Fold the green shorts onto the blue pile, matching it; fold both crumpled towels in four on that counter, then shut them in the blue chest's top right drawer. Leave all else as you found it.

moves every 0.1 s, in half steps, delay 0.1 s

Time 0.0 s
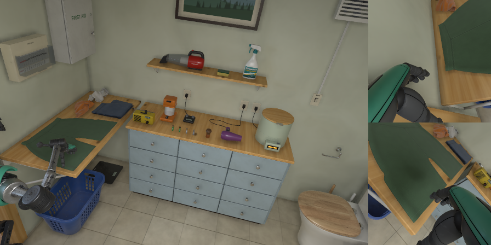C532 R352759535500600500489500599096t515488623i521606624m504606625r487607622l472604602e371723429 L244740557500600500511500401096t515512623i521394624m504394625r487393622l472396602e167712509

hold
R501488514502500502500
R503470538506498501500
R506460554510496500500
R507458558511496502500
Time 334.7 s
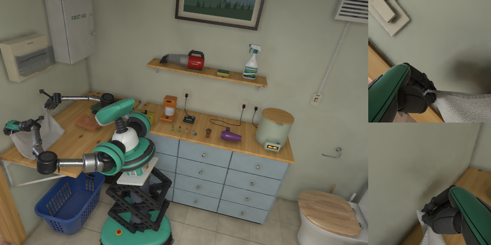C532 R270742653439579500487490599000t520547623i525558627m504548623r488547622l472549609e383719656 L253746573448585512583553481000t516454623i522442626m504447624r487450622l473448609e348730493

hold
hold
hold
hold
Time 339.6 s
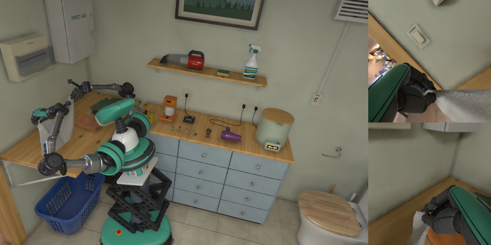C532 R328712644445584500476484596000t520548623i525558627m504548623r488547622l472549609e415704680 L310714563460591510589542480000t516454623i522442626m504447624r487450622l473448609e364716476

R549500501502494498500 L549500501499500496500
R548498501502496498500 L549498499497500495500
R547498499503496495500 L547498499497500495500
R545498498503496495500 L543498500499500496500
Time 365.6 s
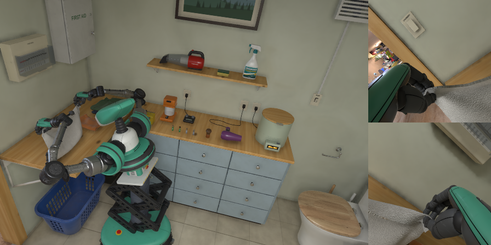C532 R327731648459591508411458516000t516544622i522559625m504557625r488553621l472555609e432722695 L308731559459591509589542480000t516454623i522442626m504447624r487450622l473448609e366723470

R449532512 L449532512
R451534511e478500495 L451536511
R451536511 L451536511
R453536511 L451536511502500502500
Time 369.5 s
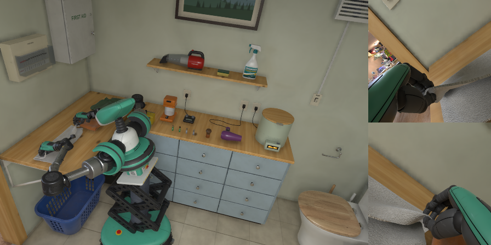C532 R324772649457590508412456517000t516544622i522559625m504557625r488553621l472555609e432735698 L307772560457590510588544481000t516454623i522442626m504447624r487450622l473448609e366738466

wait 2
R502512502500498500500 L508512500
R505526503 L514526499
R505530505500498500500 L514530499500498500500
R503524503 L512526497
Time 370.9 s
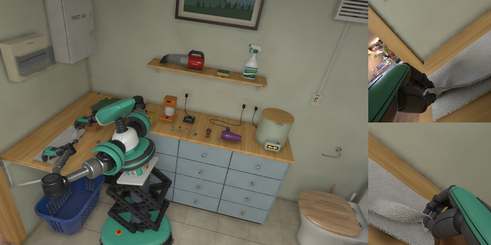C532 R325782650458590507411457515000t516544622i522559625m504557625r488553621l472555609e433739699 L310783559458591509589542482000t516454623i522442626m504447624r487450622l473448609e366741466

R502500500 Lt501482491
Rt501510496i499489496m500496498r500501500l500501500 L502498500t501488494i498512495m500503498r500498500l500498500
R504500499t500498501i499496499m500501500r500505500l500506500 L504498499t499499499i499506498m500499500r500495500l500495500
R508498498t499488502i499503500m500505500r500509500l499510500 L506498499t499512501i499497499m500492501r501492500l500492500
R512498497t499489502i499501500m500503500r500507500l500506500 L508498498t499509502i500501499m501495501r500494500l500495500
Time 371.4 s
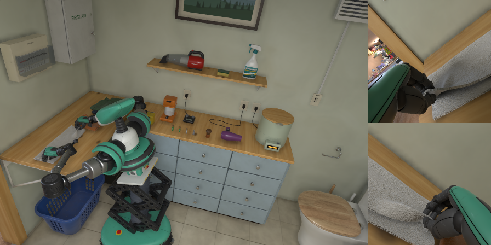C532 R327782650458590507411457515008t515537623i521560625m504560625r488560621l472562609e433739699 L311783559458591509589542482004t515460623i521441625m504442625r488444622l473442609e366741466

R514498497t499484501i500508500m500508500r500509500l500508500 L510498498t499514501i499495499m501492500r500492500l500494500
R514498497500500498500t500495501i500503500m500503500r500503500l501503500 L512498497t500506501i500498500m500497500r500495500l500495500
R516496496499500494500t500493500i500507500m500507500r500507500l500507500 L514498497499500494500t500508500i500493500m500493500r500492500l500493500
R519496496498500490500t500498500i500503500m500503500r500503500l500503500 L518496496498500490500t500502500i500497500m500498500r500496500
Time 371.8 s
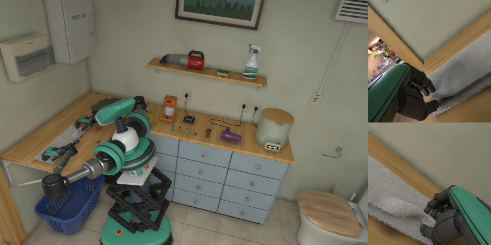C532 R329782649460591507410459515023t515528624i521565625m504565625r488566621l473568609e435739699 L314783558460591508589541482017t515470624i521438625m504437625r488437622l473436609e367741465

R523492495498500490500t500495500i500506500m500506500r500506500l500506500 L519492496497500488500t500506500i500493500m500493500r500493500l500492500
R523488495497498488500t500498500i500502500m500502500r500502500l500503500 L519490496497502488500t500502500i500498500m500498500r500498500l500497500
R523482495498492482500t500495500i500505500m500505500r500505500l500505500 L522480497496504484500t500507500i500493500m500493500r500493500l500493500
R521472495499488478500t500497500i500502500m500502500r500503500l500503500 L522468499496504481500t500502500i500498500m500498500r500498500l500498500
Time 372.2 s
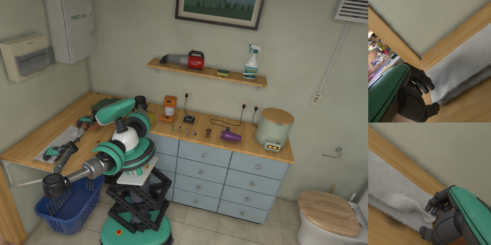C532 R335780648469595504406469514032t515523624i521570625m504571625r487571621l473573610e438738699 L318780558469595507593532480028t515474624i521432625m504432625r488431622l473429610e368740464

R516462496499486478500t500495500i500505500m500505500r500505500l500505500 L519460502495506477500t500506500i500494500m500494500r500494500l500494500
R512456497497482478500t500497500i500502500m500502500r500502500l500502500 L513456503493508477500t500502500i500498500m500498500r500498500l500498500
R506458499500478482500t500497500i500503500m500503500r500503500l500503500 L508456506494510483500t500505500i500495500m500496500r500496500l500495500
R500462502501474485500t501497500i500502500m500502500r500502500e496492501 L504460507495514487500t500502500i500498500m500498500l500498500e499478504
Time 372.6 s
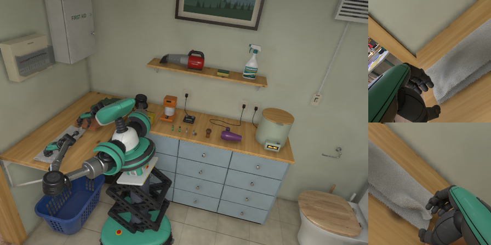C532 R338770647485599501401485498042t514519624i521575625m504575625r487576621l473578610e438734699 L322770559486599504595515472039t515480624i521426625m504426625r488426622l473423610e367735465

R497464507501472487500i500502500r500502500l500502500 L499464506495516489500t500504500i500497500m500497500r500497500l500497500
R496464509502472489500t500498500i500502500m500502500r500502500l500502500 L497464507496514491500
R492464512502470489500 L497464507498514490500i500498500m500498500r500498500l500497500
R487464515502470489500t500498500i500502500m500502500r500502500l500502500 L497466507497514488500t501502500i500498500m500498500r500498500
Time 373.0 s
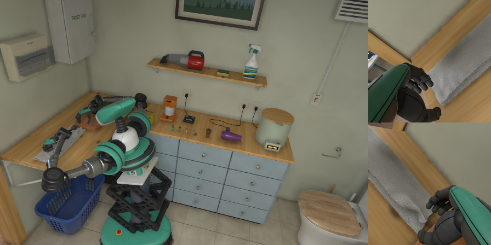C532 R337763649493600499402493479046t515516624i521577625m504577625r487578621l473580610e436733698 L322763560493600503592508463044t514483624i521424625m504424625r488423622l473421610e366732466

R484466518502472489500t500499500 L496468509495516489500i500498500m500498500r500498500
R482468519502474489500 L494470510496514491500t500502500
R488482511501484494500 L497480505499508494500t500501500
R495494503
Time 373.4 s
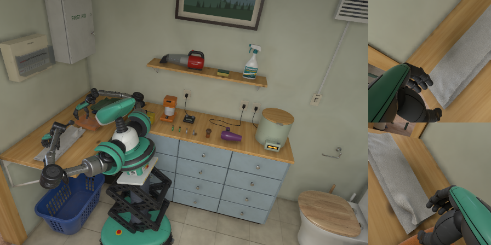C532 R334757653500600499408500462048t515516624i521578625m503579625r487579621l473581610e430730697 L321757561500600501589500454048t515484624i521422625m504422625r487422622l473420610e364729469

hold
hold
L500500500
hold
L498500500
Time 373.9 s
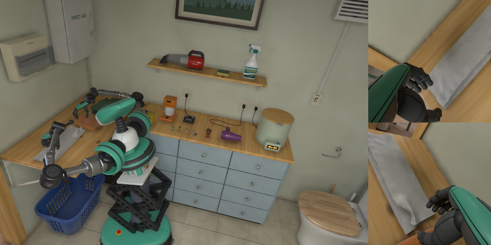C532 R334757653500600500407500462048t515516624i521578625m503579625r487579621l473581610e430730697 L322757561500600501589500454048t515484624i521422625m504422625r487422622l473420610e364729469

R502500502 L498502498
hold
hold
hold
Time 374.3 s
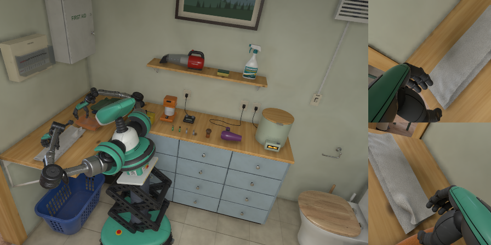C532 R334757653500600500407500462048t515516624i521578625m503579625r487579621l473581610e430731697 L321758561500600501589500454048t515484624i521422625m504422625r487422622l473420610e364730469

B502499500
B509498500
B518497500
L495502503 B524496500
B525495500
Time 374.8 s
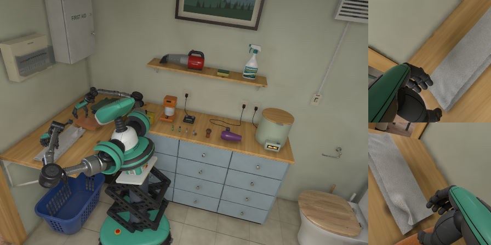C532 R328757656500600500407499462048t515516624i521578625m503579625r487579621l473581610e424731700 L315758564500600501589500454048t515484624i521422625m504422625r487422622l473420610e358730472

B521496500
B513497500
hold
hold
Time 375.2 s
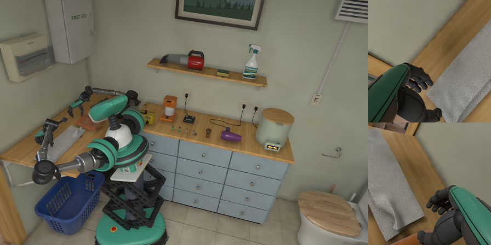C532 R322758659500600499407500462048t515516624i521578625m503579625r487579621l473581610e419731703 L309758568501600501589500454048t515484624i521422625m504422625r487422622l473420610e353730475

hold
hold
hold
hold
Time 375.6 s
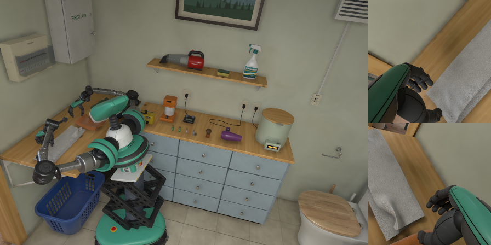C532 R322758659500600500407500462048t515516624i521578625m503579625r487579621l473581610e419731703 L310758567500600501589500454048t515484624i521422625m504422625r487422622l473420610e353730475

hold
R513486511500496502500 L502498528500512500500
R524476523498492502500 L503498557500524500500
R527474529497490503500 L502498569498528498500
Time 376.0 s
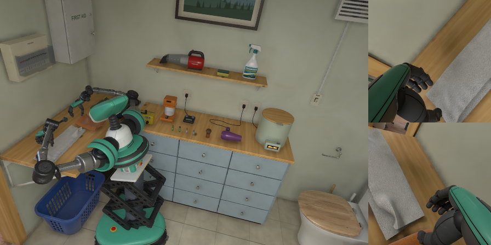C532 R325755661499600499409498459048t515516624i521578625m503579625r487579621l473581610e422731704 L310758573500600501584500446048t515484624i521422625m504422625r487422622l473420610e349729479

R525474529498490502500 L501498567498528498500
R527474527498490502500 L503498565500528500500
R526472525499490504500t500499500 L504498563500528500500e473492543
R526474525499490504500 L504498563500528500500e475490545
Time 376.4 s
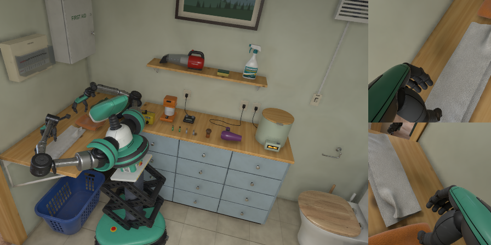C532 R330750667496600498412496453048t515515624i521578625m503579625r487579621l473581610e427732705 L310757586501600499573498431048t515484624i521422625m504422625r487422622l473420610e342727489

R526476525498490502500 L504498563500528500500e476492549
R526478523498490502500 L504498563500528500500
R527480520498490502500i500501500m501501500r500501500 L506498560500528500500t500499500r500501500
R527482518498490502500 L506500560500528500500i500501500m500501500
